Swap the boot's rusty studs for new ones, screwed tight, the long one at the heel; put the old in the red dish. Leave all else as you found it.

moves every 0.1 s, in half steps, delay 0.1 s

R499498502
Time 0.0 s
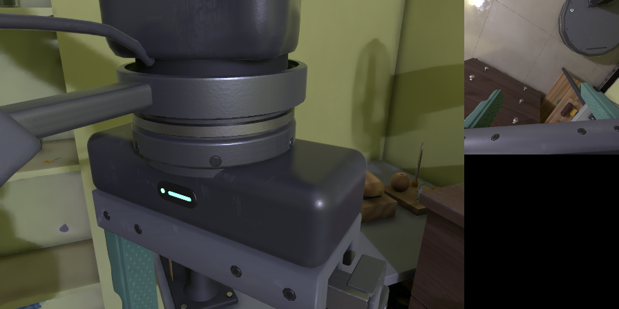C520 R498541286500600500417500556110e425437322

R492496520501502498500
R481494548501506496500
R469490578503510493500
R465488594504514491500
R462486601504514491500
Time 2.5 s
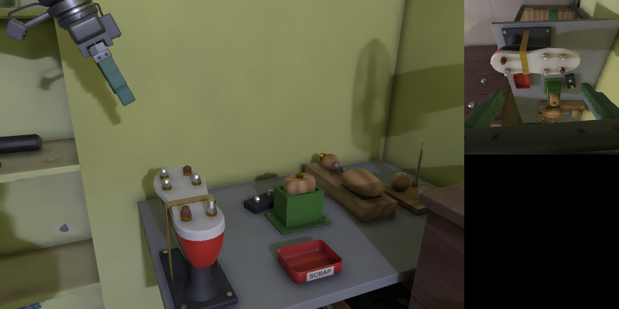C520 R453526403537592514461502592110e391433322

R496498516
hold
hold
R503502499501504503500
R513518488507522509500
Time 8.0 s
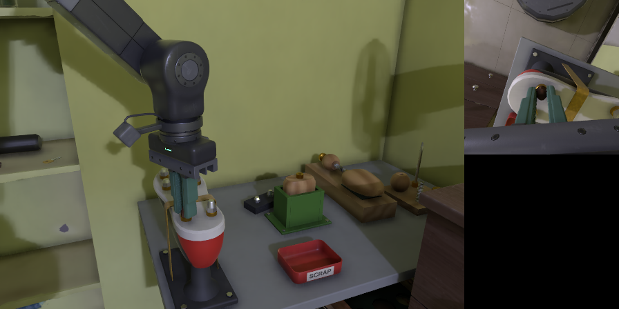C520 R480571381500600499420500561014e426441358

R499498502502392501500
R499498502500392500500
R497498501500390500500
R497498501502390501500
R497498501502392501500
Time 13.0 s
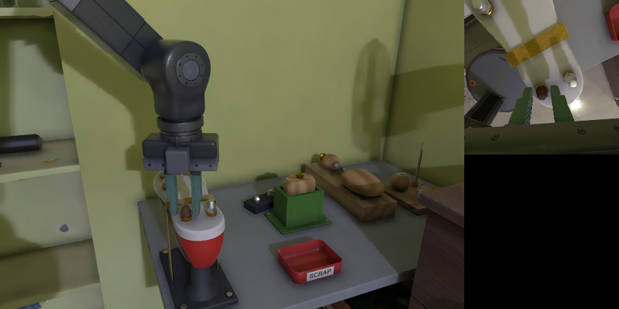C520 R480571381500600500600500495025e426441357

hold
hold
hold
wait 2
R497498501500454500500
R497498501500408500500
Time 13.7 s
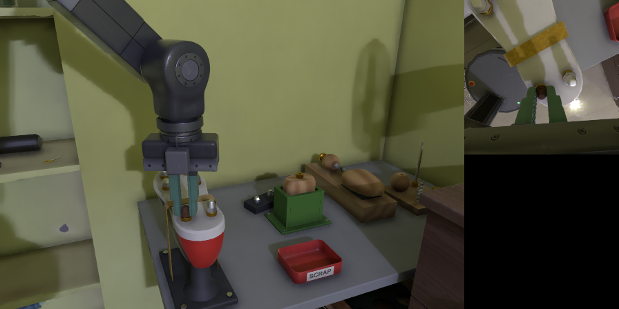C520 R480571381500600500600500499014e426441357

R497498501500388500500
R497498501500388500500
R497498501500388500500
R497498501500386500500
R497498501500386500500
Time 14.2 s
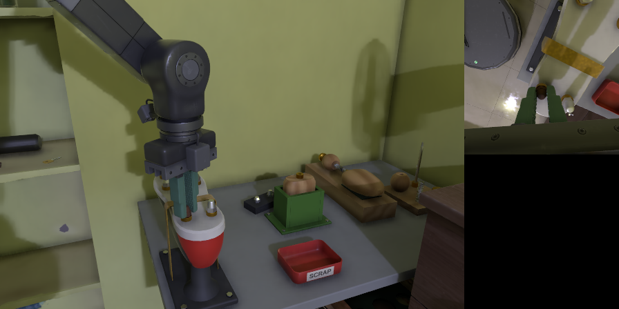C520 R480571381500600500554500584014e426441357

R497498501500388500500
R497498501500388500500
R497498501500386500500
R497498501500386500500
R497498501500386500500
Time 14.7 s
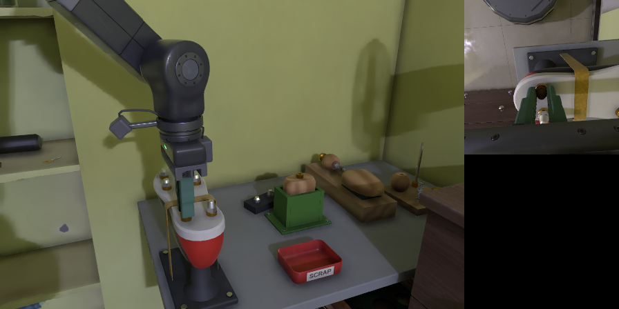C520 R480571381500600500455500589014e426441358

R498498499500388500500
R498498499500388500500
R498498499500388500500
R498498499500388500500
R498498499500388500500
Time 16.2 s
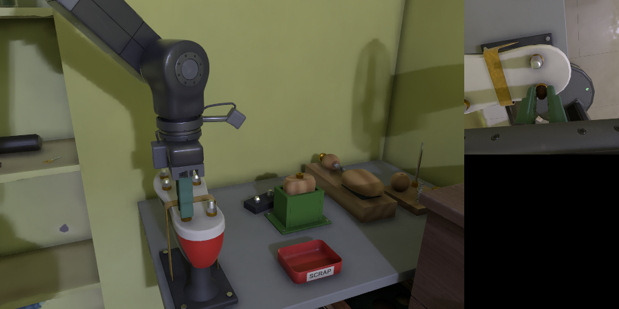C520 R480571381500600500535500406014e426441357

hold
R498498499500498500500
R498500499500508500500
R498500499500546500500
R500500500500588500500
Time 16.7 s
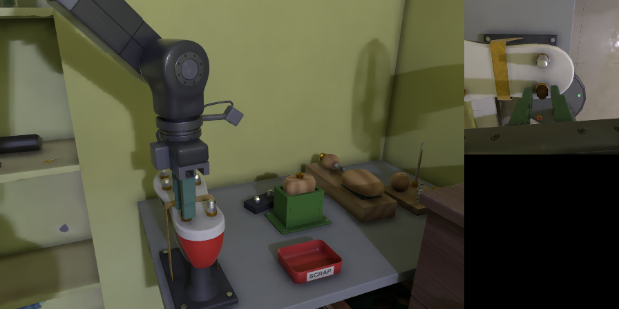C520 R480571381500600500541500409025e426441357

R498498499500608500500
R498498499500612500500
R498500499500612500500
R498500499500612500500
R498500499500612500500
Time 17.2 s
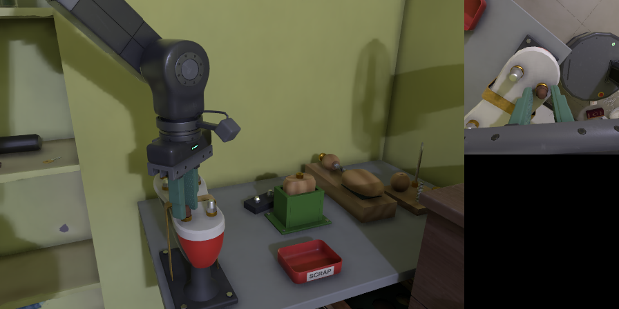C520 R480571381500600500445500416025e426441357

R498498499500612500500
R500498500500612500500
R500498500500612500500
R498500499500612500500
R498500499500612500500
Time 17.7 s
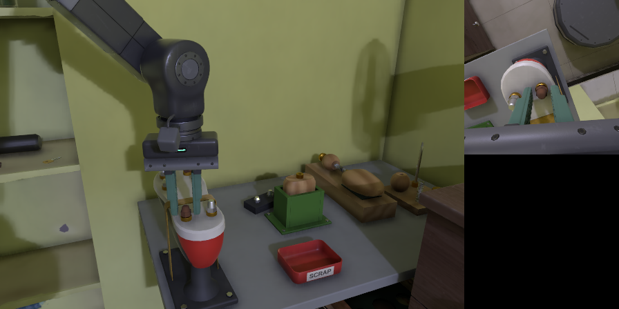C520 R480571381500600500400500505025e426441357

R498498499500612500500
R498498499500612500500
R498500499500612500500
R498500499500610500500
R498498499500610500500
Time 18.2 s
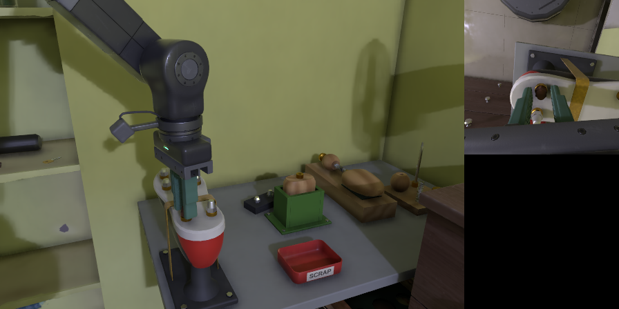C520 R480571381500600500453500588025e426441357

R498498499500612500500
R498500499500612500500
R498500499500612500500
R500498500500612500500
R500498500500612500500
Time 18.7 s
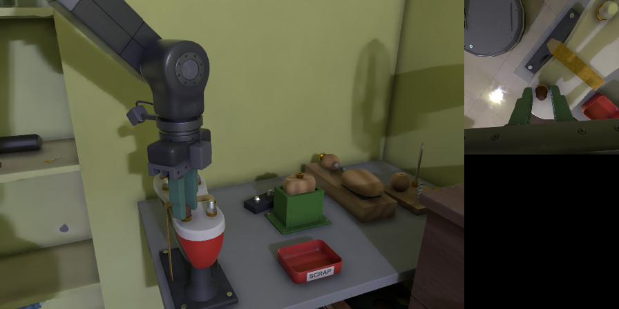C520 R480571381500600500552500585025e426441358

R498500499500612500500
R496500499500610500500
R498498499500594500500
R499498497500574500500
R498500499501542498500
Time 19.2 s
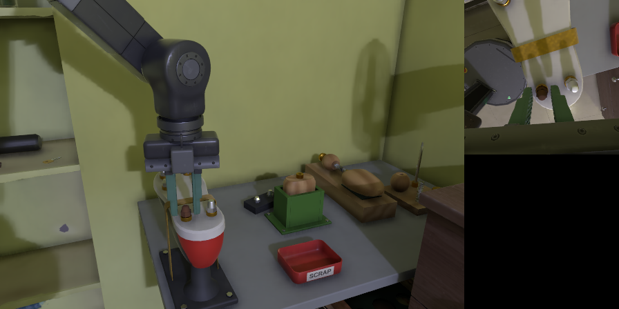C520 R480571381499600500600501508025e426441358

R498500499
hold
R500498500500500500481
hold
hold
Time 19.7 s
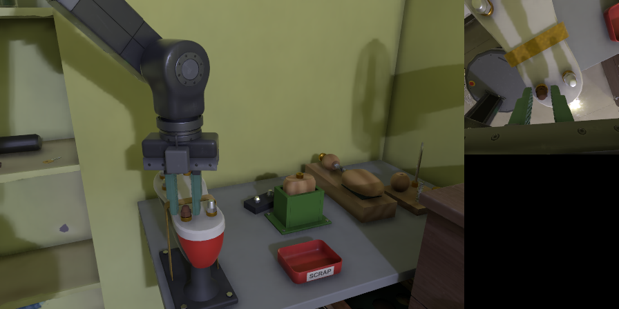C520 R480571381500600500600500495025e426441357

hold
hold
hold
R498500499500454500500
R498500499500408500500
R498498499500390500500
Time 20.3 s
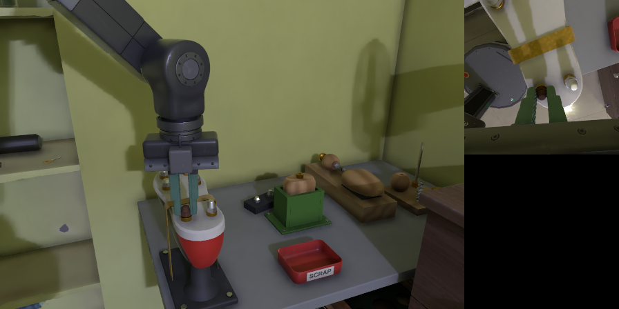C520 R480571381500600500598500518014e426441357

R498498499500388500500
R498498499500388500500
R498500499500388500500
R500498500500388500500
R500498500500388500500
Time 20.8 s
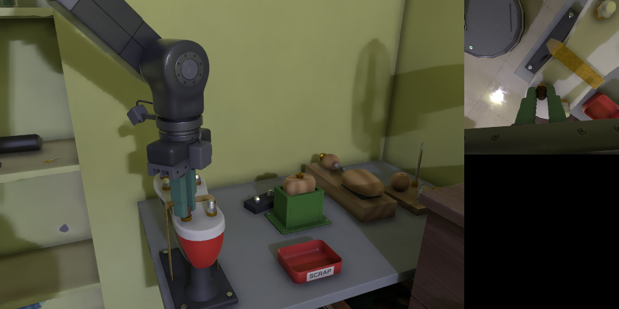C520 R480571381500600500535500594014e426441357

R500498500500388500500
R500500500500388500500
R500498500500388500500
R500498500500388500500
R499500502500388500500
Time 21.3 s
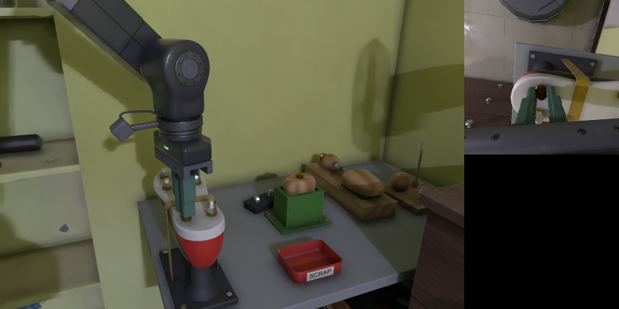C520 R480571381500600500437500578014e426441357

R499500502500388500500
R499500502502388501500
R499498502502388501500
R499500502500388500500
R497500501500388500500
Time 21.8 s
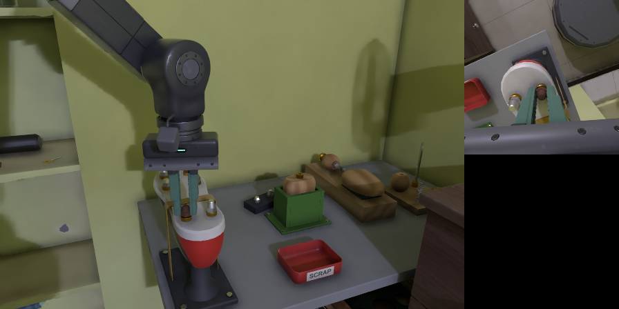C520 R480571381500600500401500485014e426441357

R497500501502388501500
R497498501502388501500
R497500501500388500500
R497500501500388500500
R497500501502388501500
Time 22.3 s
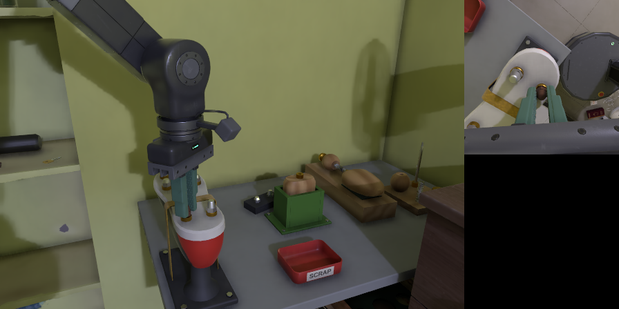C520 R480571381500600499463500407014e426441357

R496498500502392501500
R496500500500406500500
R496500500500426500511
R496500500501458503500
hold
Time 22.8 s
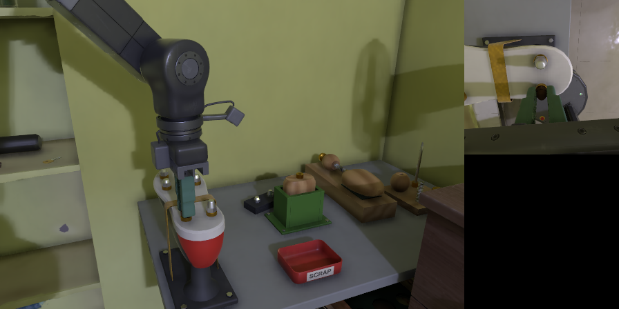C520 R480571381501600500544500410014e426441357

R496500500500498500500
R498498499500508500500
R498498499500546500500
R501498498500588500500
R498500499500608500500
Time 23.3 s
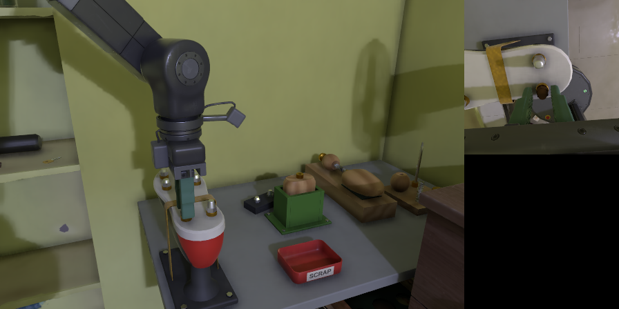C520 R480571381500600500525500403025e426441357

R498500499500612500500
R498500499500612500500
R498498499500612500500
R498498499500612500500
R498498499498612499500
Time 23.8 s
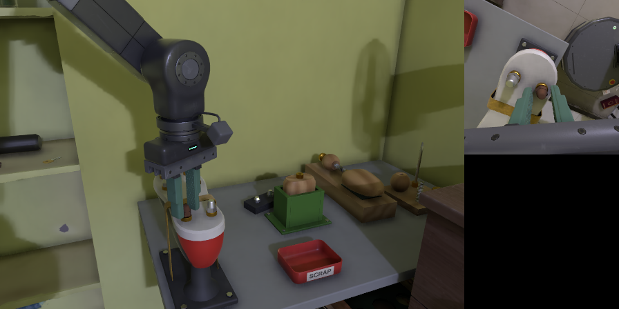C520 R480571381500600500429500429025e426441357

R498500499498612499500
R498500499500612500500
R498498499500612500500
R500498500500612500500
R500500500500612500500
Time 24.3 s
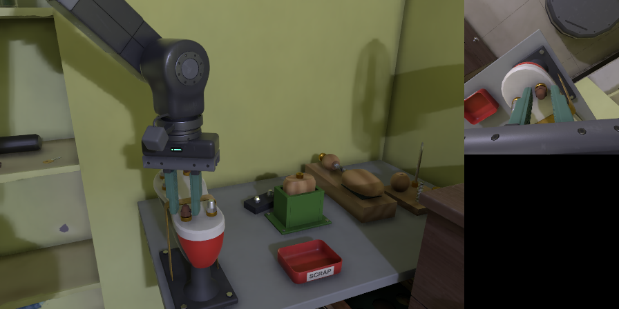C520 R480571381500600500403500525025e426441357

R498500499500612500500
R498498499500612500500
R498498499500610500500
R498500499500610500500
R498500499500612500500
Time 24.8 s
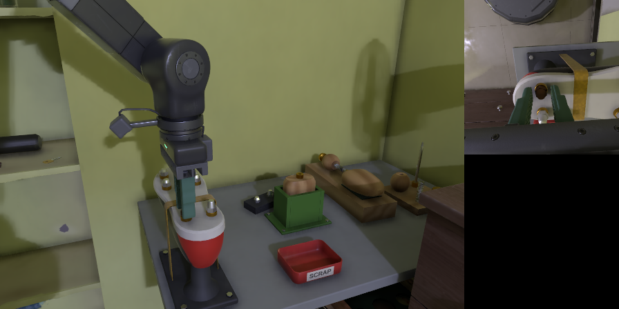C520 R480571381500600500472500596025e426441357

R498498499500612500500
R498498499500612500500
R498500499500612500500
R498500499500612500500
R498498499500612500500
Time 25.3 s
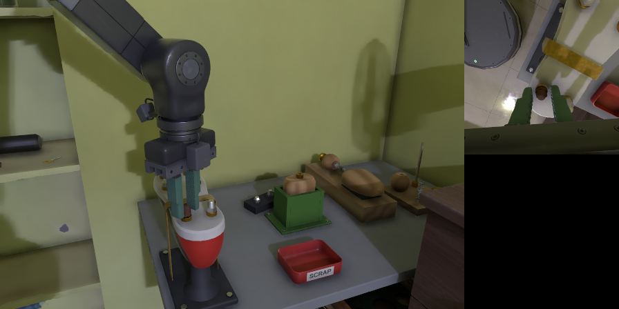C520 R480571381500600500568500573025e426441357

R498498499498610499500
R498500499498594499500
R498500499500572500500
R498498499500542500500
hold
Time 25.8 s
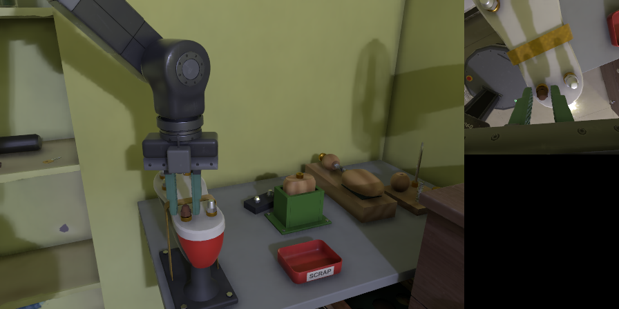C520 R480571381499600500600501498025e426441357

R500500500501502498500
R500500500501500498481
hold
R498498499
hold
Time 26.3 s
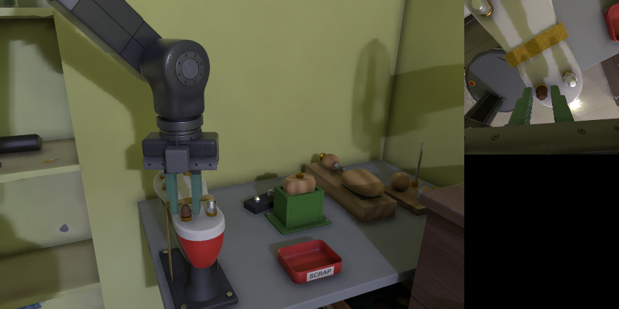C520 R480571381500600500600500495023e426441357

hold
hold
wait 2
R498498499500454500500
R498498499500408500500
R498498499500390500500
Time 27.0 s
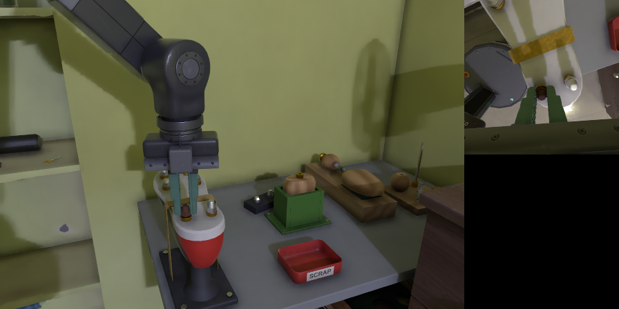C520 R480571381500600500598500518014e426441357

R498498499500388500500
R498498499500388500500
R498498499500388500500
R500498500502388501500
R500498500502388501500
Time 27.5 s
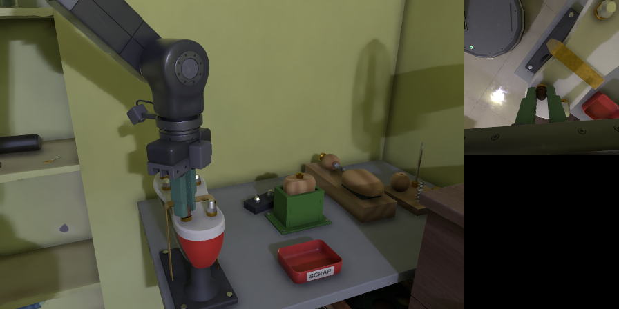C520 R480571381500600500535500594014e426441357

R500498500500388500500
R500498500500388500500
R500498500500388500500
R500498500500388500500
R499498502500388500500
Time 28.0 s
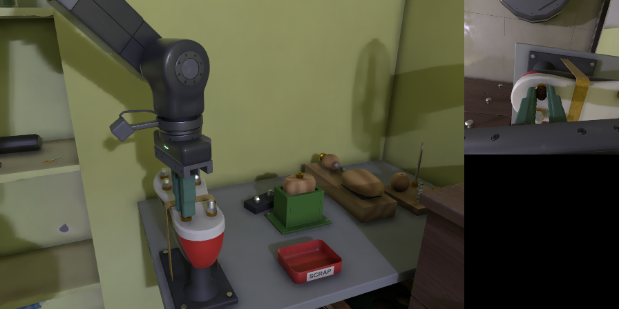C520 R480571381500600500437500578014e426441357

R499498502502388501500
R499498502502388501500
R499498502500388500500
R499498502500388500500
R497498501502388501500
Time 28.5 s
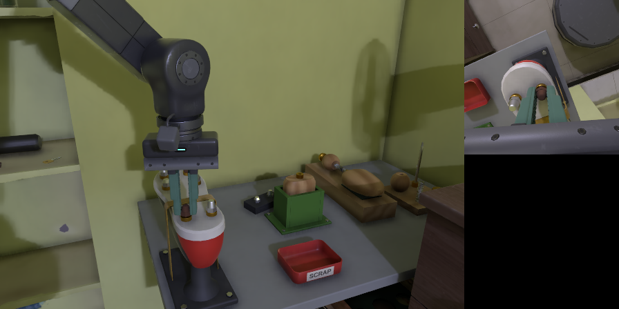C520 R480571381500600499401500485014e426441357

R497498501502388501500
R497498503500388500500
R497498503500388500500
R497498501502388501500
R497498501502388501500
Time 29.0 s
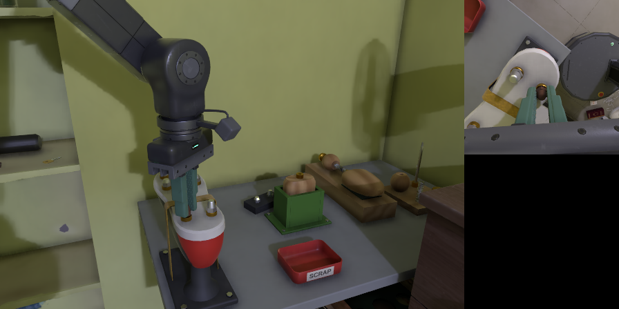C520 R480571381500600500463500407014e426441357

R496498500500392500500
R496498500500406500500
R496498500501426503511
R496498500501458503500
R496498500500486500500
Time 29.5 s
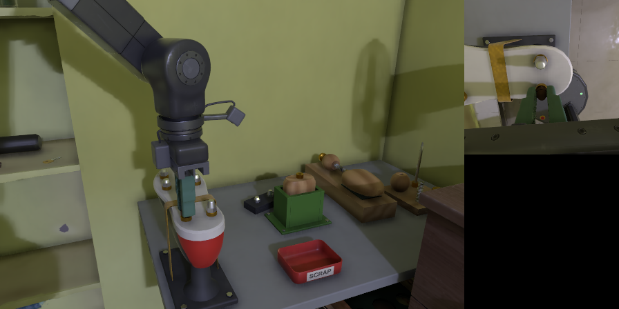C520 R480571381500600500544500410014e426441357

R496498500500498500500
hold
hold
R499500497500508500500
R499500497500546500500
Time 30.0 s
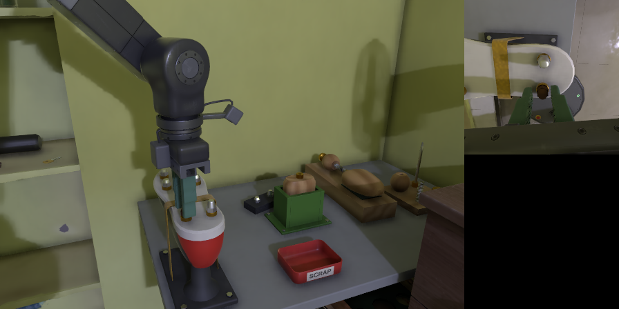C520 R480570381500600500546500411025e426441357

R498500499500588500500
R498500499500608500500
R498498499500612500500
R498498499500612500500
R500498500500612500500
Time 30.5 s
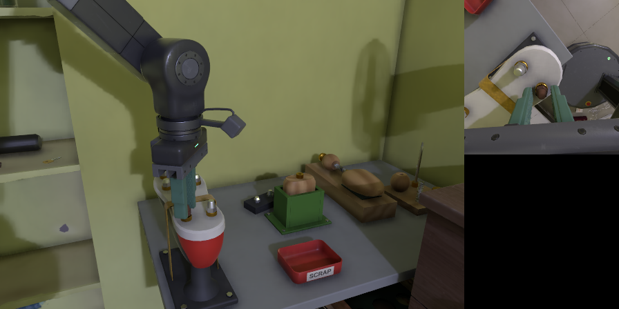C520 R480571381500600500464500407025e426441357

R500500500498612499500
R498500499498612499500
R498500499500612500500
R498498499500612500500
R498498499500612500500
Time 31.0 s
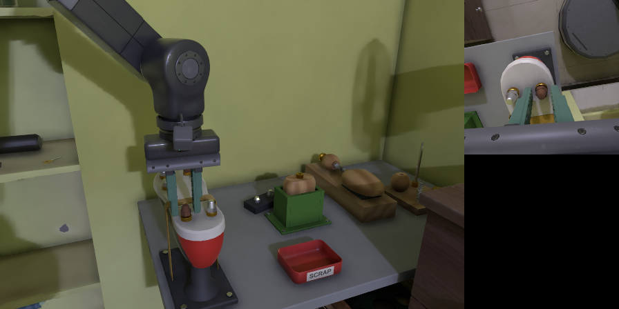C520 R480571381500600500401500484025e426441357

R498498499500612500500
R498500499500612500500
R498500499500610500500
R498500499500610500500
R498498499500612500500
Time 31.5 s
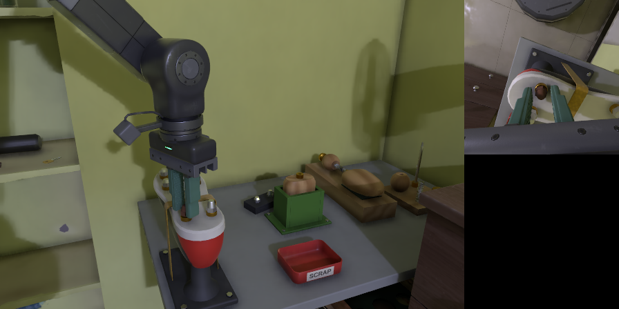C520 R480571381500600500435500576025e426441357

R498498499500612500500
R498498499500612500500
R498500499500612500500
R500500500500612500500
R498500499500612500500
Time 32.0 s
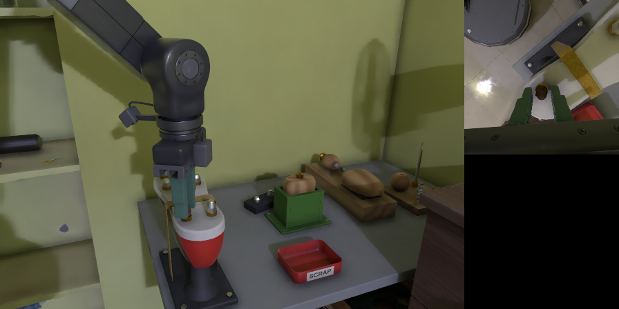C520 R480571381500600500533500594025e426441357

R498498499500612500500
R498498499500612500500
R498498499500608500500
R498500499498594499500
R498500499498574499500
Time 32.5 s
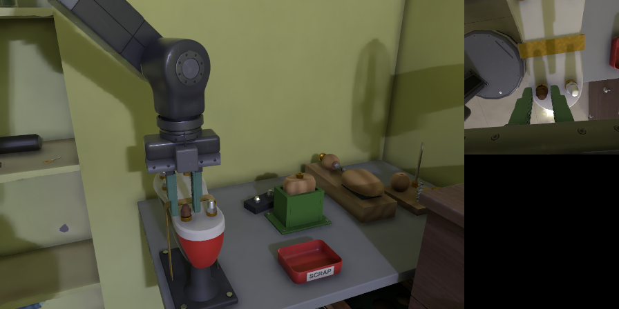C520 R480571381500600500598500522025e426441357

R498500499500542500500
R498498499
hold
R500498500500500500481
hold
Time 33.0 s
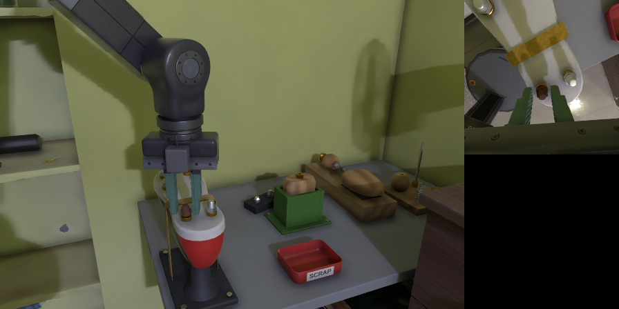C520 R480571381500600500600500496025e426441357

hold
hold
R498500499
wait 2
R498500499501454498500
R498500499500408500500
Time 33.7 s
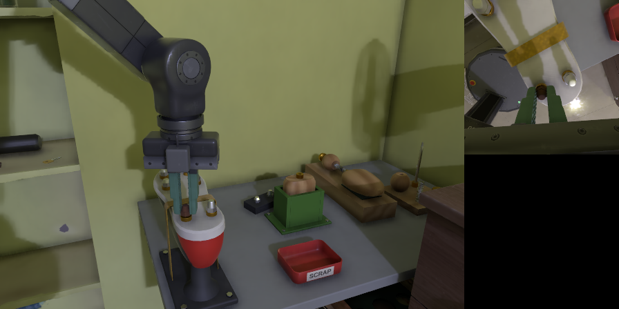C520 R480571381500600500600500495014e426441357

R498498499500390500500
R498498499500388500500
R498498499500388500500
R498498499500388500500
R498498499502388501500
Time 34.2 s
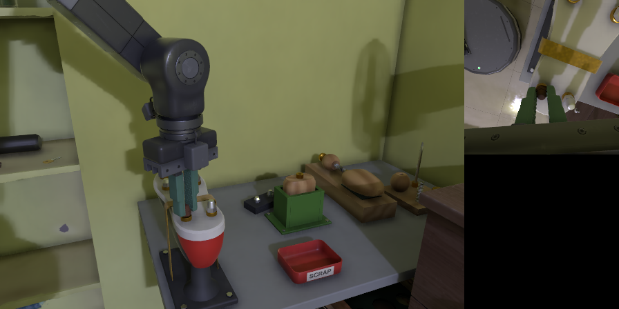C520 R480571381500600500562500579014e426441357

R500498500500388500500
R500498500500388500500
R500498500500388500500
R500498500500388500500
R499498502500388500500
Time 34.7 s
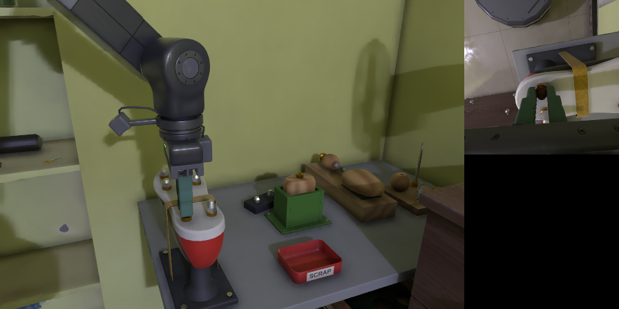C520 R480570381500600500464500593014e426441357

R499496502500388500500
R499496502500388500500
R499496502502388501500
R497496501502388501500
R497496501500388500500
